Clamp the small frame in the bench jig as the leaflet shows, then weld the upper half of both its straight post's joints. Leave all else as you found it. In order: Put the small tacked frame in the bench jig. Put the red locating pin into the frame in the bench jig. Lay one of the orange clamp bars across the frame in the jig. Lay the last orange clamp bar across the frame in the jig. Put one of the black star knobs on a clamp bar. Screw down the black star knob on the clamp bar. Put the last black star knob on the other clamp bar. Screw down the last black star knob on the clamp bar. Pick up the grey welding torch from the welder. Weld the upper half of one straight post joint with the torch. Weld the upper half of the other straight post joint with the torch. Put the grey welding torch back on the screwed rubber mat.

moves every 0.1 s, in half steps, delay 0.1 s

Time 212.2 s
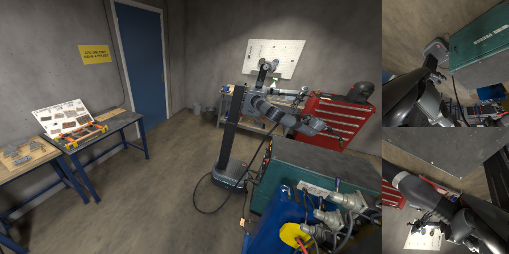C531 R744619509551467580485588546000t516538620i523547623m506544620r487548621e635592452 L782630595449504414531407478096t517513622i529395624m506393625r482393621e738620674

R499496502497500501500 Le499496502
L497500501500500500500
L499498502
hold
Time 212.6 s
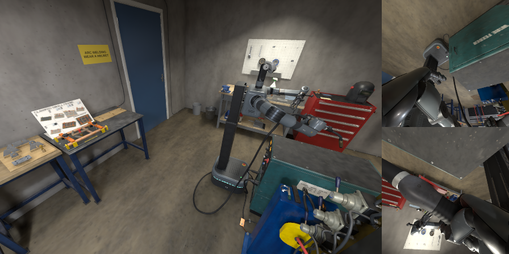C531 R744620509551467580485588546000t516538620i523547623m506544620r487548621e635592452 L782630595448504414530407477096t517513622i529395624m506393625r482393621e738620675

hold
R498494506 L497500501
Rt504523491i498476486
hold
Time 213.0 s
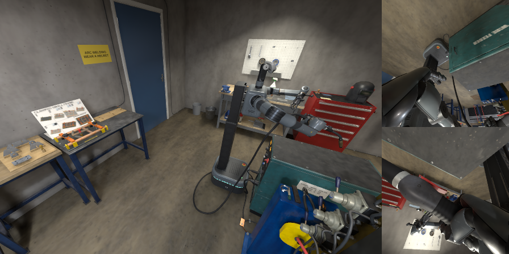C531 R744619509550467580485588546000t516538620i523547623m506544620r487548621e635592452 L782630595448504414530407477096t517513622i529395624m506393625r482393621e738620675

hold
hold
Lm500503500
Lm500523498r501513502
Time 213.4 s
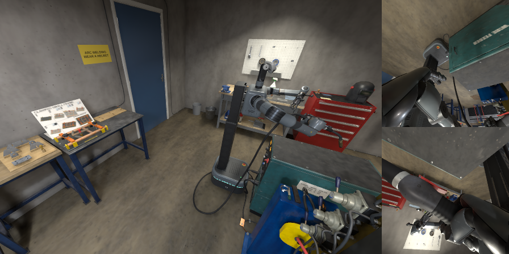C531 R744619509551467580485588546000t516538620i523547623m506544620r487548621e635592452 L782630595448504414530407477096t517513622i529395624m506393625r482393621e738620675

Li500499500m500551481r504545493
Lm500553462r505560469
Lm500535459r503547451
Lr501521456
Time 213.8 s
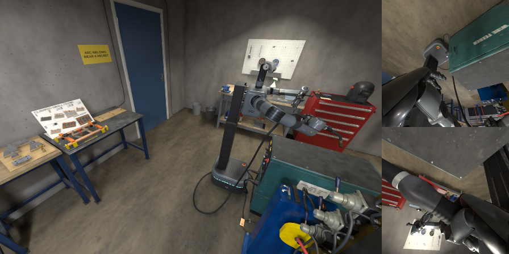C531 R744619509551467580485588546000t516538620i523547623m506544620r487548621e635592452 L782630595448504414530407477073t517513622i529394624m506452589r487456591e738620675

hold
Rt504522491i498477487m500497498 Lm500502493r500500492
Ri498477486 Lm500501495r500500497
hold
